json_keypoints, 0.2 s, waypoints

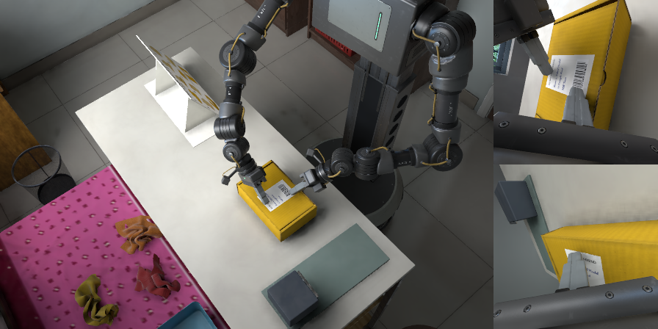R 594 51 90, 9 70 -71, -8 -71 -70, 0. L 499 97 89, 63 -43 -64, -68 8 -73, 0. Base. Camera 1098 642 1522, -33 -43 -84, -72 69 -7
{"right": {"points": [583.8, -32.5, 174.8, 595.2, 58.4, 96.6, 593.5, 44.2, 82.5]}, "left": {"points": [423.5, 149.1, 166.7, 492.6, 98.3, 82.1, 506.3, 96.7, 96.6]}, "base": [0.0, 0.0, 0.000]}

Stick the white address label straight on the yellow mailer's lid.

{"right": {"points": [585.2, -33.3, 168.2, 596.8, 56.5, 88.8, 594.9, 41.8, 74.6]}, "left": {"points": [422.9, 149.3, 164.6, 491.2, 98.6, 79.4, 505.0, 96.9, 93.8]}, "base": [-0.1, 0.0, 0.000]}
